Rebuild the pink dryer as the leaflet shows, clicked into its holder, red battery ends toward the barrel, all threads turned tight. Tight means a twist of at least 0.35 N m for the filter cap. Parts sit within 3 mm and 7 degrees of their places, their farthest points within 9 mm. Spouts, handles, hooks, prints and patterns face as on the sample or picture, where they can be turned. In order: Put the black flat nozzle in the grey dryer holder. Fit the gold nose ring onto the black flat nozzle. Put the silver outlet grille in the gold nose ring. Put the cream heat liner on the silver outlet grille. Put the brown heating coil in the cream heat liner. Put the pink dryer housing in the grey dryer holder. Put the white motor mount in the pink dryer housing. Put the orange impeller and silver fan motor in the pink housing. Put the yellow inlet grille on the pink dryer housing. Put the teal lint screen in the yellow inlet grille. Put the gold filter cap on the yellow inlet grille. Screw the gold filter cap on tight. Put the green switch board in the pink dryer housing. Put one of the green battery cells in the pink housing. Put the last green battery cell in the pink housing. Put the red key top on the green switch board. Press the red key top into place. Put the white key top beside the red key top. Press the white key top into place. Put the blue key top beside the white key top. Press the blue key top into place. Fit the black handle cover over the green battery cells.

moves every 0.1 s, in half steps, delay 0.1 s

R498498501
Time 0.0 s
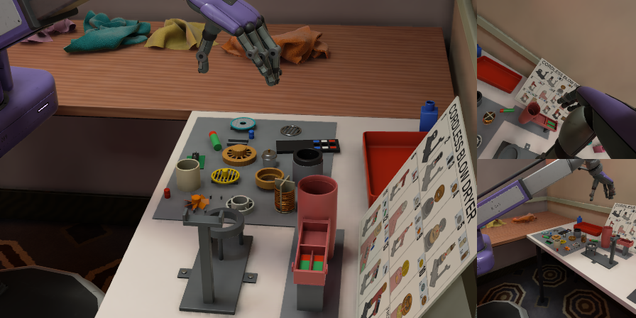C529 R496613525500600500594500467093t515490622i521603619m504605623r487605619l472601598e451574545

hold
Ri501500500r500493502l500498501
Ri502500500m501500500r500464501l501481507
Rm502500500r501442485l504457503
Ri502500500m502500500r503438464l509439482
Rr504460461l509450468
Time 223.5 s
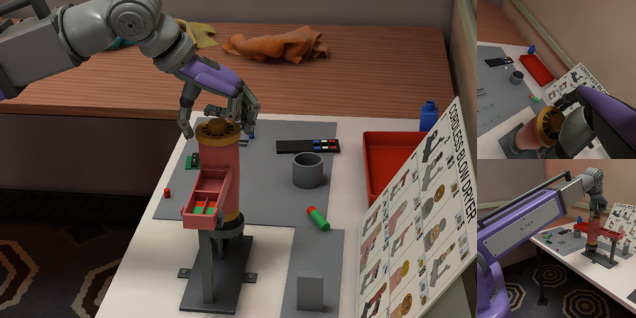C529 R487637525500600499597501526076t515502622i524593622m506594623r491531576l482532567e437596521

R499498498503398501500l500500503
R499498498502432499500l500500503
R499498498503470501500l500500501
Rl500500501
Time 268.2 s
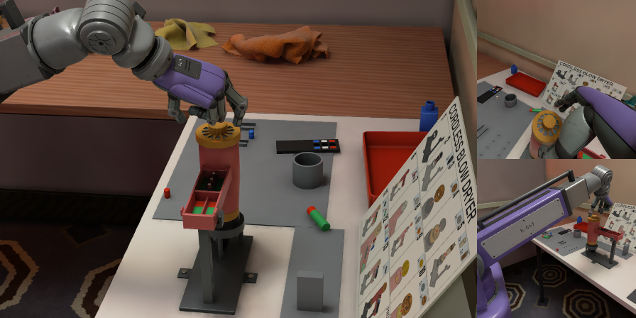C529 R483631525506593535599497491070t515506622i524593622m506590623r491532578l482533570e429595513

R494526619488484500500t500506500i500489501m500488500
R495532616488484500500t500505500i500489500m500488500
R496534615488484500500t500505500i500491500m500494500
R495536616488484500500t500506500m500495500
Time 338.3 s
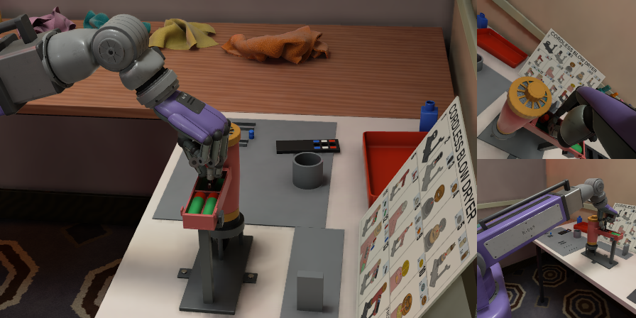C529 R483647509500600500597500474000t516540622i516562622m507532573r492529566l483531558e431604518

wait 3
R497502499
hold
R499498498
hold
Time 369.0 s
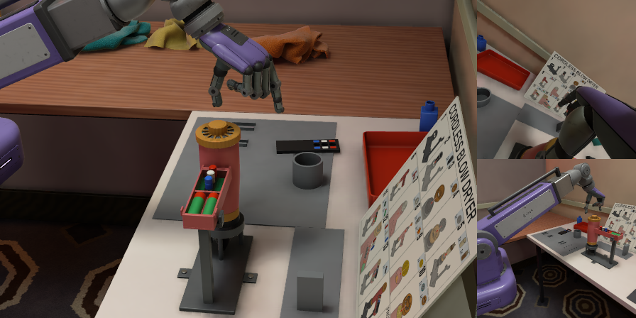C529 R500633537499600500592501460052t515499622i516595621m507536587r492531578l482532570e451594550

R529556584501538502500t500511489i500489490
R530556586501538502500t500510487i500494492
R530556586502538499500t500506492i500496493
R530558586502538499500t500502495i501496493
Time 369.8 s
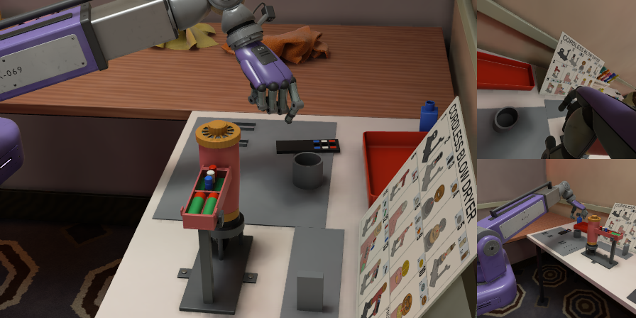C529 R511655569498600501562502421027t515516608i515580611m507536587r492531578l482532570e467610583

R530558586502538499500t500497500i500504497m500501501r500500501l500501502
R530558586503538501500
R531558587503540501500
R530556586503540501500
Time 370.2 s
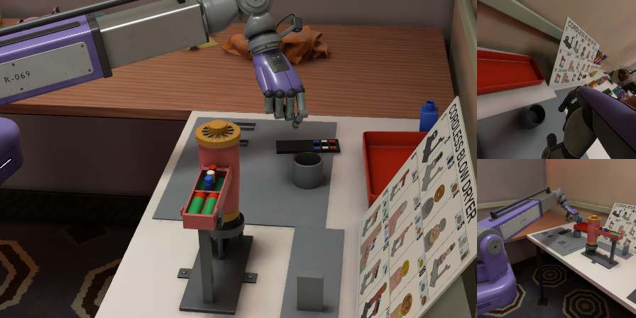C529 R517667586499600502539503408026t515517608i516579608m507536586r492531578l482532570e479619602

R528554582502538499500
R526550576502534499500
R524542566503530501500
R519536554501526502500
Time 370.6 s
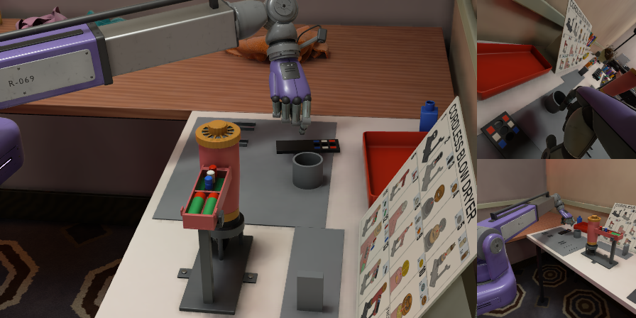C529 R524678603500600503513503401028t515516608i516581607m507536586r492531578l482533571e492629619

R515526541501518502500
R509518528502512499500
R503506512502506499500
hold
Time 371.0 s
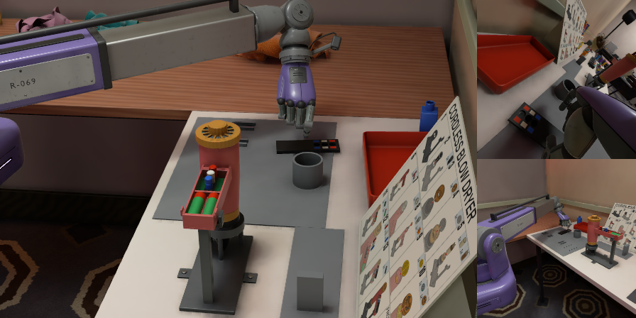C529 R527685613500600504499504400028t515516608i516581607m507536586r492531578l482533571e500634628

hold
R497498499
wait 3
R499498498500502500500
hold
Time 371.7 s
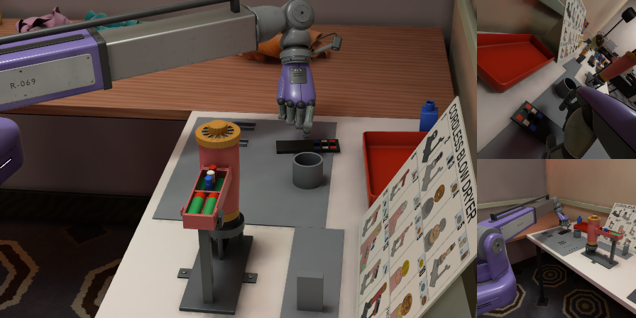C529 R527685613500600504498504400028t515516608i516581607m507536586r492531578l482533571e500634629

hold
hold
R500512500
R501528502
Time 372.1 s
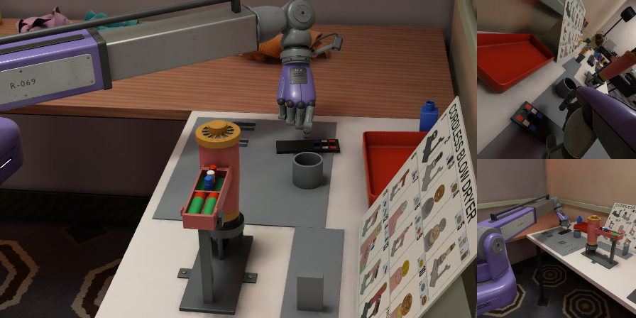C529 R527685613500600504497504400028t515516608i516581607m507536586r492531578l482533571e501634629

R502536503500498500500
R501534502
R500530500
R499526498
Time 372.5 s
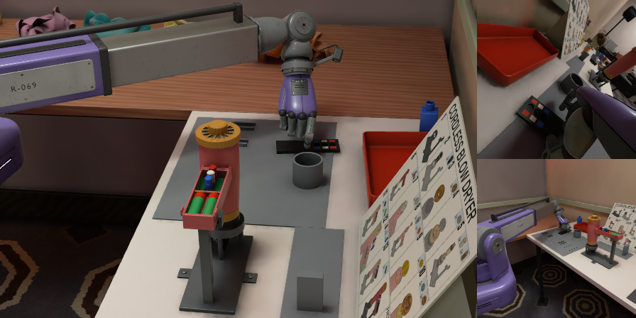C529 R528692613500600504498504400028t515516608i516581607m507536586r492531578l482533571e501640629

R499520498
R497514499
hold
hold
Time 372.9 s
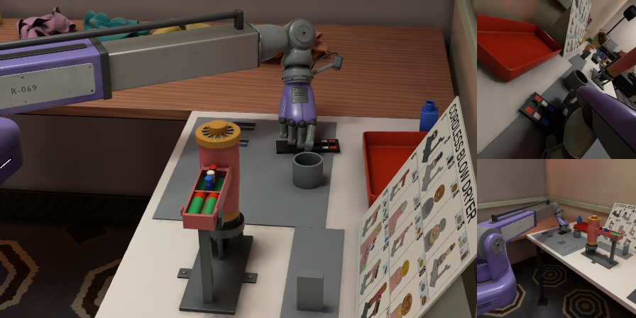C529 R528696613500600503498503400028t515516608i516581607m507536586r492531578l482533571e501644629

hold
R499504498t501504498i500496498
Rt502505497i501495498
Rt501505498i501495499
R498502501t501504498i501495500
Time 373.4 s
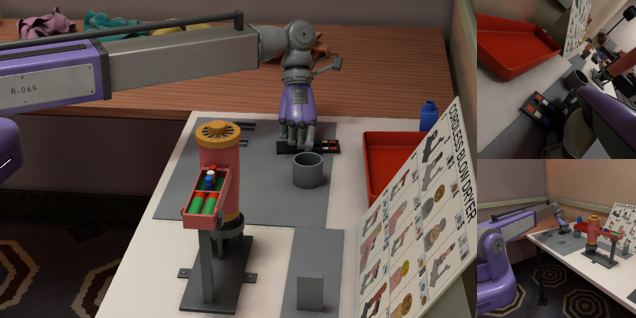C529 R528696613500600503498503400023t517519606i516579605m507536586r492531578l482533571e501644629

Rt500501500i500499500
Rt500503499i500497499m500499499r500500498l501500499
Rt500505499i501494498m500498496r500499496l501499496
Ri501493498l502499496
Rt500505499i501492499m500498496r500499496l502499496
Rm500498496r500499496l502499496
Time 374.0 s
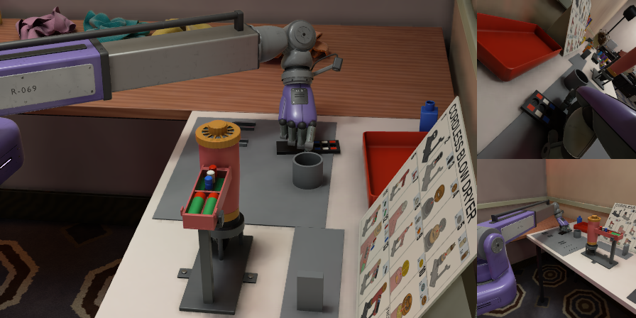C529 R528697613500600504498504400019t517522605i516578604m507535583r492530575l483532567e501644629

Ri501493499m500499496r500499496l501499496
Rm500499496r500499496l501499496
Rm500499496r500499496l501499496
Rm500499496r500499496
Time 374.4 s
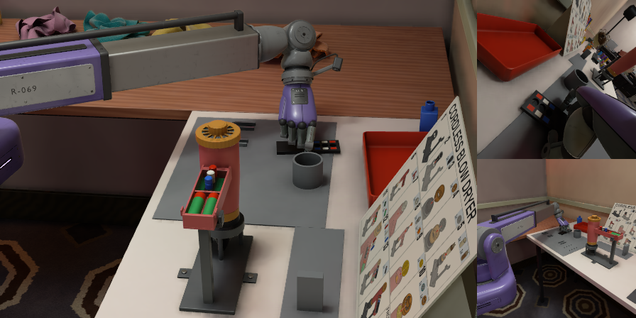C529 R528697613500600504498504400019t517522605i516578604m507533578r492529571l484530562e501644629

Rm500499496r500499496l500500498
Rm500499496r500499496l500501498
R498496501
R498482501502500499500m500500497r500500497l500501499
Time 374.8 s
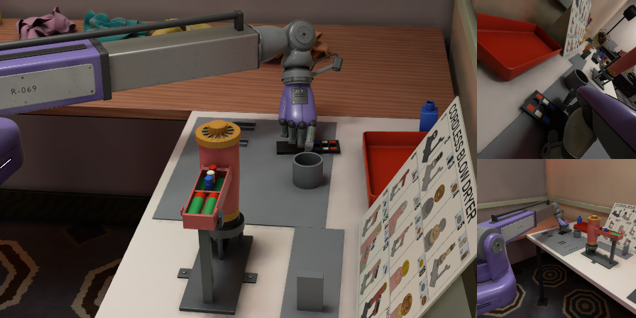C529 R528697613500600504498504400018t517522605i516577604m507532573r492528567l484530558e501644629

R497460499501500497500
R495436496500500493500
R494418494500498488500t501506498m500501498r500501497
R492400488500496486500
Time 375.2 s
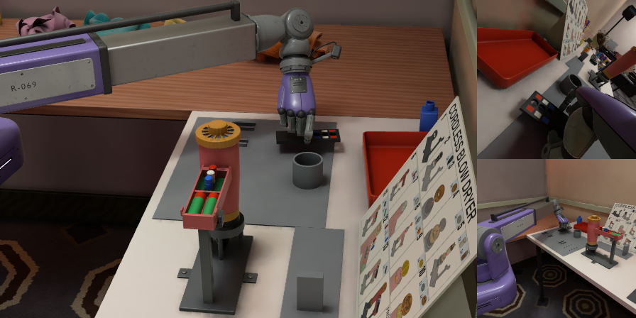C529 R528688613503600504498504400018t517521605i517577605m507532571r492528566l483531557e500639629

R489388483499494484500
R486382475498492482500
R483382470498490482500
R480384463496488483500
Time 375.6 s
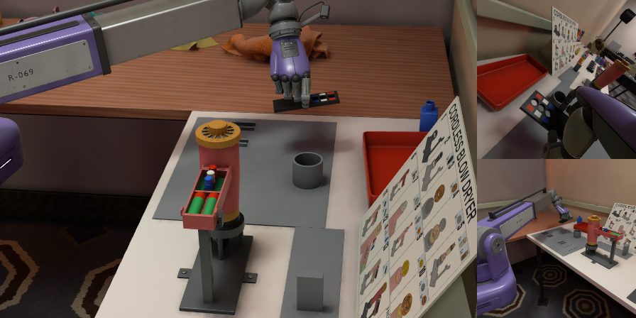C529 R526666610514599504503503400018t517521605i517577605m507533570r493529564l483531557e492621626

R480386458496486483500
R478390452496484483500
R474392445495482484500
R472398439493482486500
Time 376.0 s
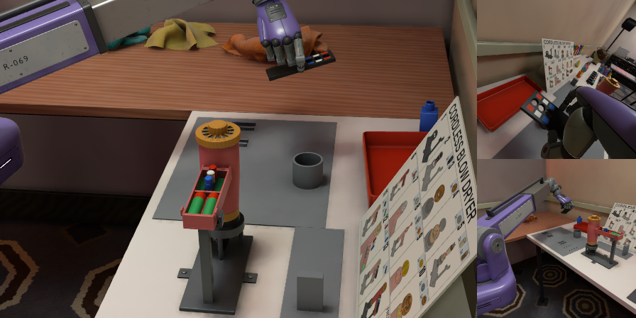C529 R523644601525597504514500401018t517521605i517577605m507533570r493529564l483531557e481604618

R472402435493480486500
R468404430491478487500
R467408424490476488500
R463414419490474488500
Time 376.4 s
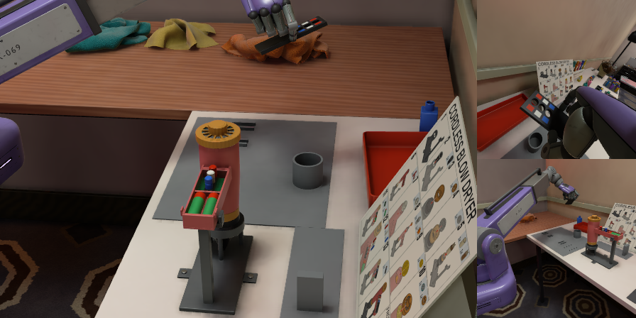C529 R517624588533594503528493404018t517521605i517577605m507533570r493529564l483531557e469590606

R464420416489472490500
R461424411487470492500
R461430408486472493500
R460438402485470495500
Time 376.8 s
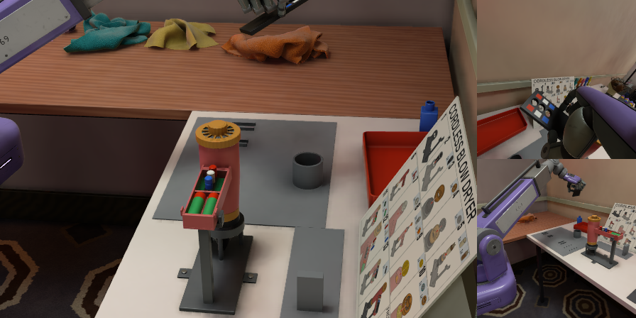C529 R510609572538592503546484412018t517521605i517577605m507533570r493529564l483531557e455581590

R457444399486468497500
R457452394486468500500
R455460391484466501500
R455472391483466504500
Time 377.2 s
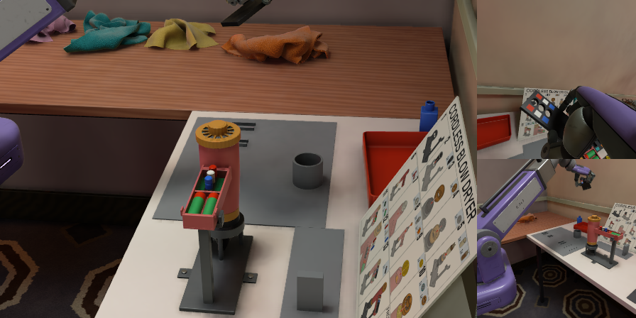C529 R502598551539592502563475426018t517521605i517577605m507533570r493529564l483531557e443574570

R455484388486464507500
R454498387485464510500
R454512387484464513500
R457530392487466516500
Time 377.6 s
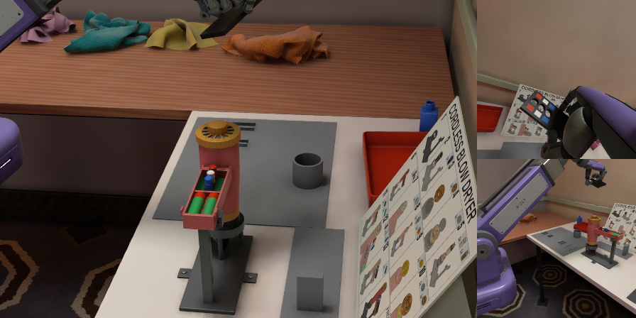C529 R492597527532595502582473450018t517521605i517577605m507533570r493529564l483531557e432572541

R462546398489468519500
R466564408490470521500
R469580420494472523500
R475594433497478524500
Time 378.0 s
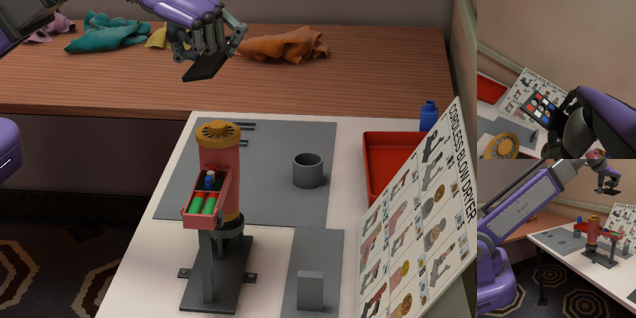C529 R485609508518598501594483471018t517521605i517577605m507533570r493529564l483531557e430578522

R481602446497482524500
R485608459497486521500
R490608471499490520500
R492600481499494517500
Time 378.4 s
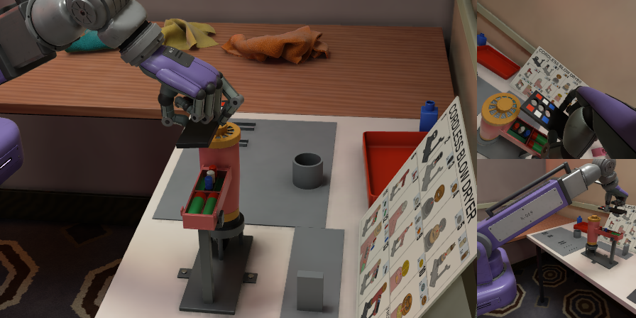C529 R482628500505600501598495480018t517521605i517577605m507533570r493529564l483531557e431588513

R497588488500496514500
R498568494500498512500
R499548498498500508500
R500526500
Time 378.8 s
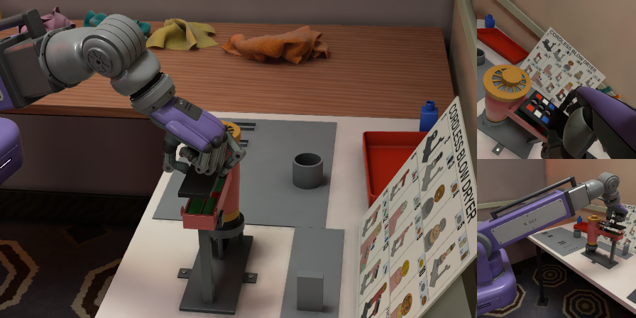C529 R481645498495600501598505483018t517521605i517577605m507533570r493529564l483531557e435602510

hold
hold
R497498499
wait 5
R499500503
R499502506501498497500
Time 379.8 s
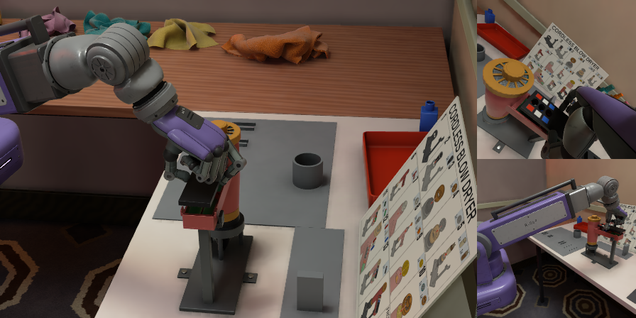C529 R481647498495600501598505483018t517521605i517577605m507533570r493529564l483531557e435603511

R501504509499496496500
R500508507
R499510503499498498500
R498512501
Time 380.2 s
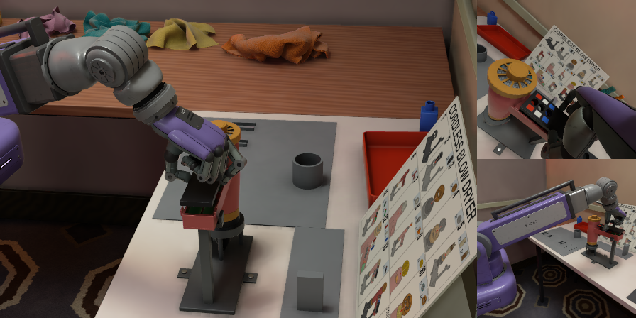C529 R481648499497600500599504484018t517521605i517577605m507533570r493529564l483531557e434604512

R497510499
R499510498
R499510498
R500508500
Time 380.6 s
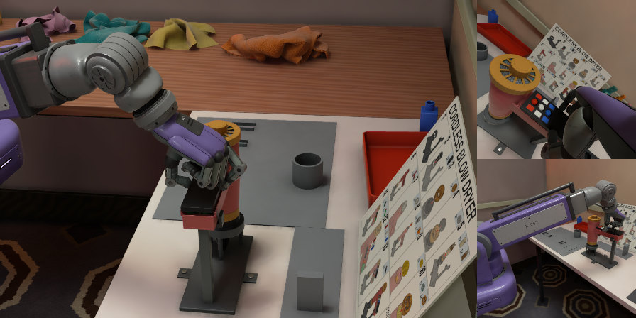C529 R481650499497600500599503485018t517521605i517577605m507533570r493529564l483531557e434606512

R499498498
R499496498
hold
hold
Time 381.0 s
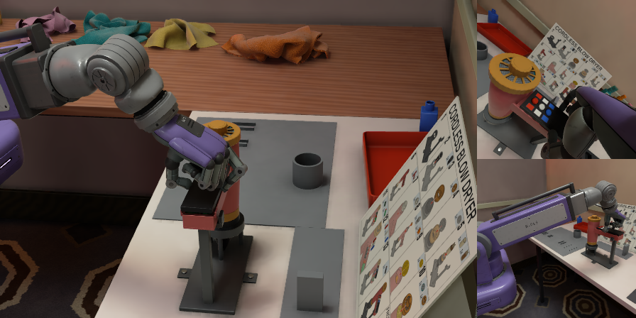C529 R481650499497600500599503485018t517522605i517577605m507533570r493529564l483531557e434607512

Rt499505499r499500498l501500500
hold
hold
R497500499500498500500
R497500499500496500500
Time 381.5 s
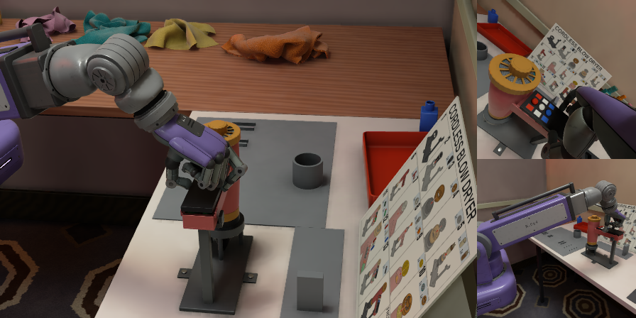C529 R481650499497600500599503485018t517521605i517577605m507533570r492529564l483531556e434607512

R498500501500494500500
R500500500
hold
R497500499499504498500
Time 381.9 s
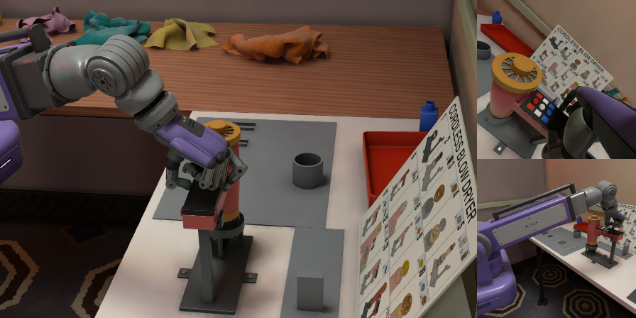C529 R481650499496600500599504488018t516521605i517577605m507533570r492529564l483531556e434607511

R497500499499508498500
R497498499500508500500
R499498498500508500500
R499498498500506500500
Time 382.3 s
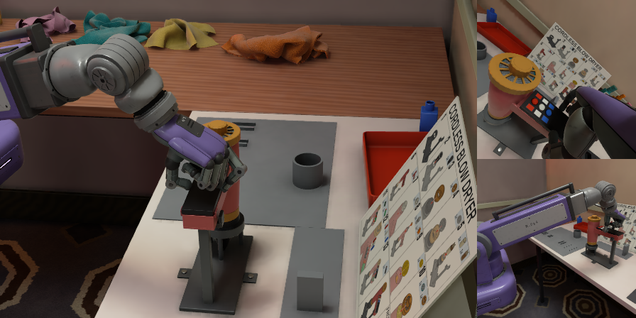C529 R481651499497600500599503483018t516522605i517577605m507533570r492529564l483531556e434607512

hold
R497498499500498500500
R497500499500496500500t502506499l500500501
R497500499500494500500t501504499i500496500m500500502r500501500l500500502
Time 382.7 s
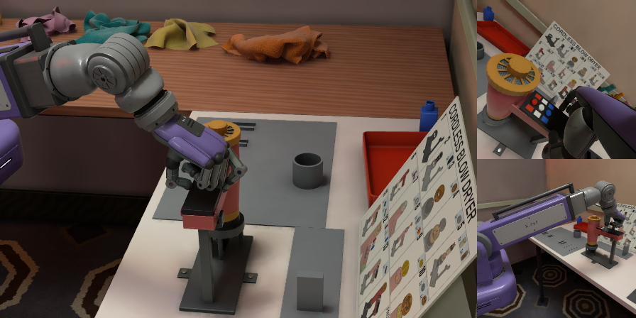C529 R481650499496600500598503482018t516522605i517577605m507533570r492529564l483531556e434607513

Rt501504499m500500503r500501501l501500503
Rm500500504r500501502l501500504
hold
Ri501495499m500500503r499500501l501500503
hold
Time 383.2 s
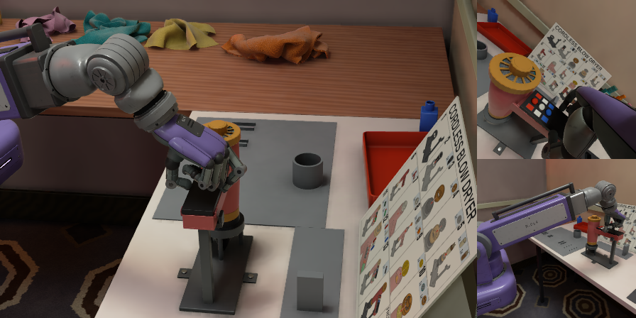C529 R481651499496600500599503484018t516522605i517577605m507533575r492529568l483531560e434607512

R500502500
R500504500
R500506500
R499498498
Rt501506499i500494499m500500498r500500497l501500499
hold
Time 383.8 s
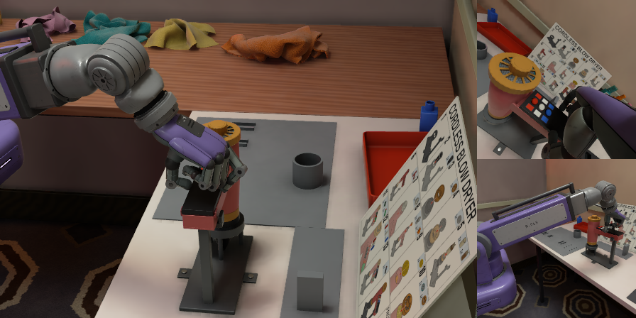C529 R481650499496600500599503484018t517521605i517577605m507533575r492529568l483531560e434607512

R498500501i501494498m500500497r500500496l500500498
Rm500500497r500500496
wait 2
R497500499500496500500
R497500499500492500500
R498500501502490499500t501504499i500496500m500500501l501500501
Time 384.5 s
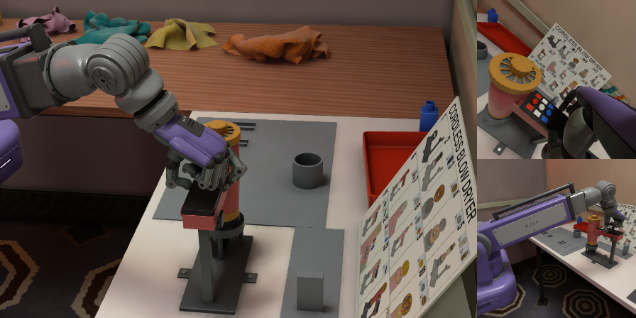C529 R481650499496600499599503485018t517522605i517576605m507533571r492529564l482531558e434607512

R498500501502490499500m500500502r500500501l501500502
R497500499500498500500
R499502498500508500500m500500503r499500502l501500503
R500500500500514500500
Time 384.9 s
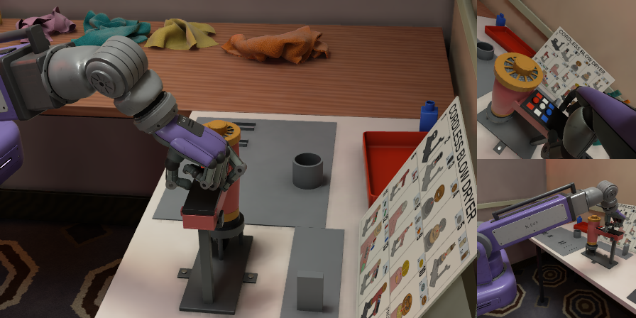C529 R481650499497600500599503490018t517522605i516577605m507533573r492529566l483530558e434607511

R498500501500514500500
R497500499500514500500
R497500499500512500500
R499502498500504500500
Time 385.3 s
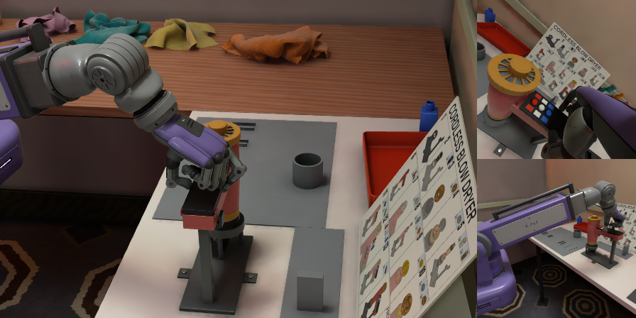C529 R481650499497600500598503480018t517522605i516577605m507532575r492529567l482530560e434607513

R499502498500496500500
R499502498500492500500
R499502498500492500500
R499502498500494500500
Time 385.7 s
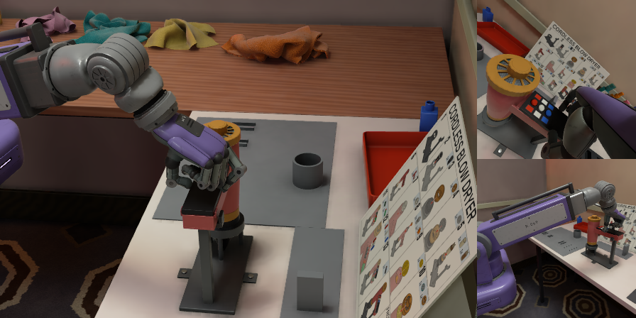C529 R481650499497600500598503483018t517522605i516577605m507532575r492529567l482530560e434607512

hold
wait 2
R500504500
R500508500
hold
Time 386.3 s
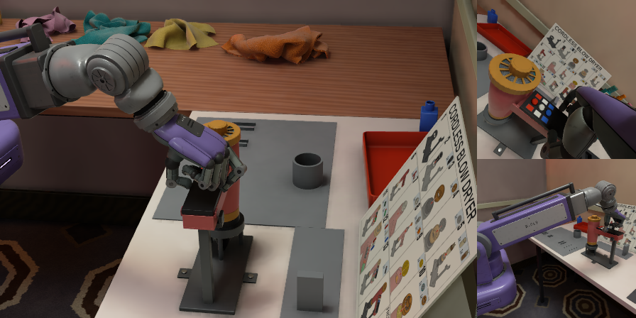C529 R481650499497600500599503484018t518522605i516577605m507532575r492529567l482530560e434607512

R499498498
Rt499505499i501494498l501501501
Rm500500499r500500498l501501500
hold
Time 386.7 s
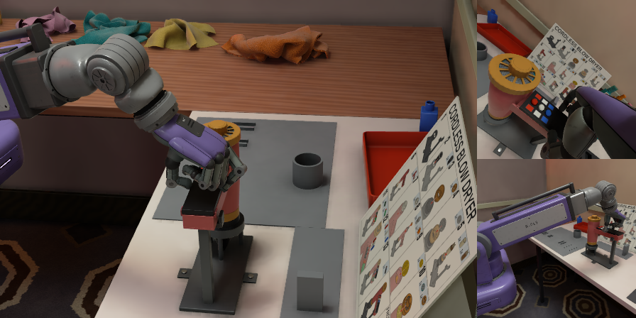C529 R481650499497600500599503484018t518521605i516576605m507532575r492529567l482530560e434607512

hold
hold
R497494499i501496499m500500501r500500499l501500502
R497486499
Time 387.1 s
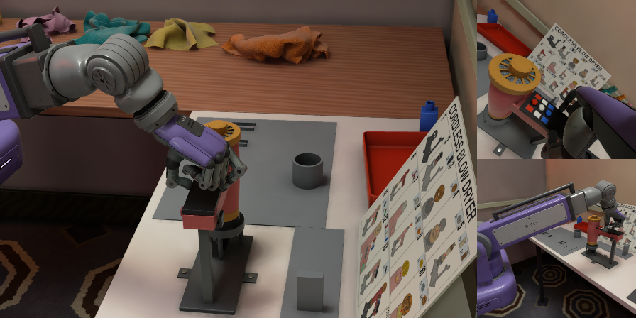C529 R481650499497600500599503484017t517522605i517575604m507533574r492529567l483531559e434606512

R497484499
R500484500t500505498i500496499l501500501
Rt500506498i500495499m500500498r500500497l501500499
Rt501506498m500500497l501500498
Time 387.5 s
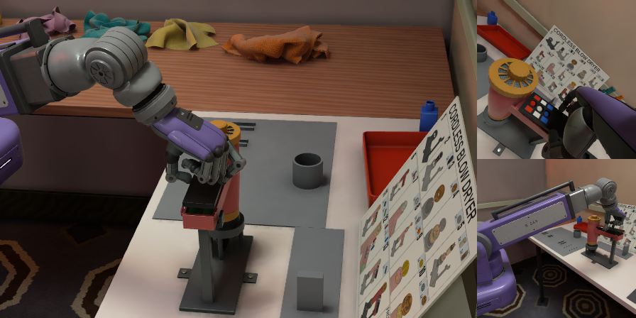C529 R481647499497600500599503484016t517523605i517575605m507533575r492529567l483531560e434604512

R497498499i501493498m500500497r500500496
Rm500500497
Ri501493498l501500499
hold
hold
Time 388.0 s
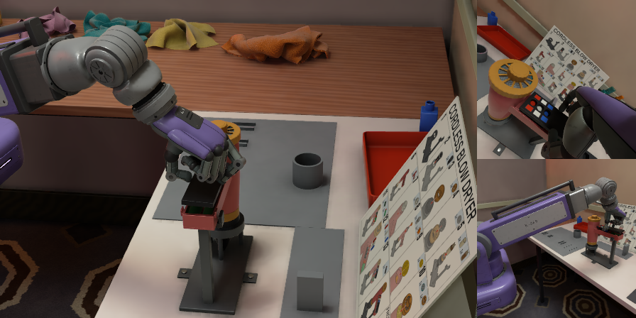C529 R481647499497600500599503484016t518523605i517575605m507533570r492529564l483531557e434604512

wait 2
R502500499503500501500
R503500498507500500500
R503502498510500501500
R502506499
R500510500
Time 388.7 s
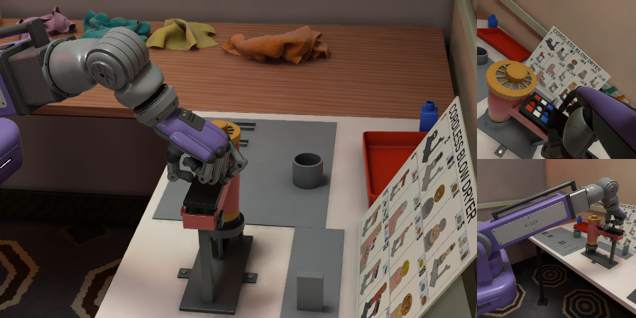C529 R482648499496600505599504485016t518523605i517575605m507533570r492529564l483531557e435605510

R499512498
R499512498
R497498499
hold
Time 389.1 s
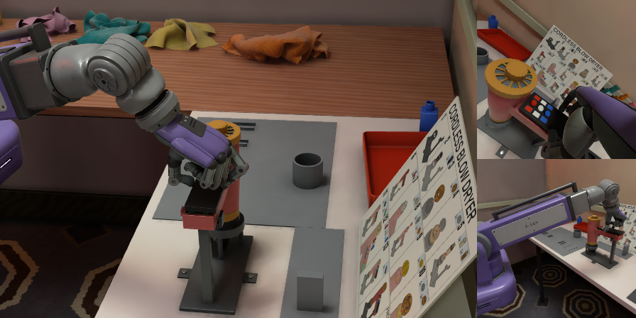C529 R482649499497600505599504485016t518522605i517574604m507533570r492529564l483531557e435606510

hold
hold
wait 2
R499498498500498500500
R500500500500496500500
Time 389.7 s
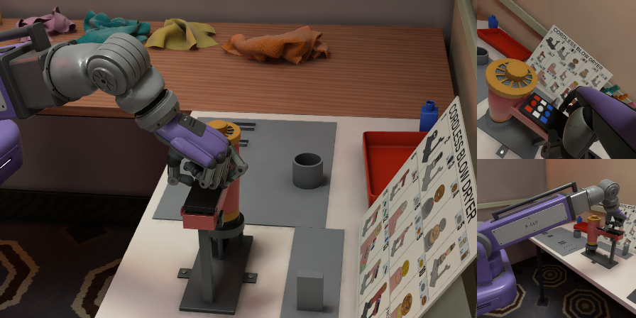C529 R482649499496600505599504485016t518522605i517574604m507533570r492529564l483531557e435606510

R500500500500494500500
hold
R499500498500500500500
R497500499500504500500t499506498
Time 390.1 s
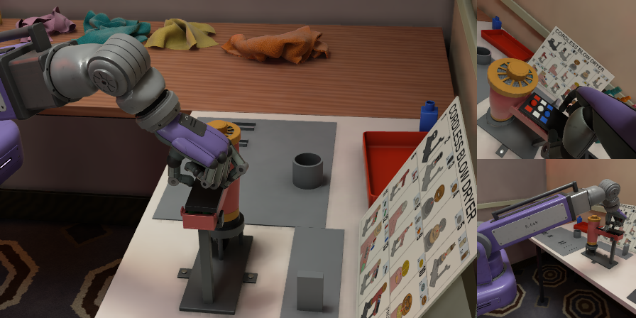C529 R482649499496600505599504488016t518522605i517574604m507533570r492529564l483531557e435606509

R497500499500506500500
R499500498500508500500
R499500498500508500500
R500500500500508500500
